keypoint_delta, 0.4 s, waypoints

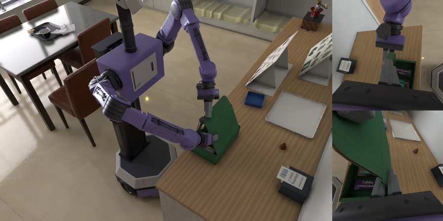R 180 1011 811, 65 57 50, 75 -38 -54, 9. L 150 899 856, -3 73 -69, -72 46 51, 0. Base. Camera 1174, -4 71 71, 100 6 0

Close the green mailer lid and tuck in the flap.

R503502499508496494494503504 L464553526526484482523478484 B500500500
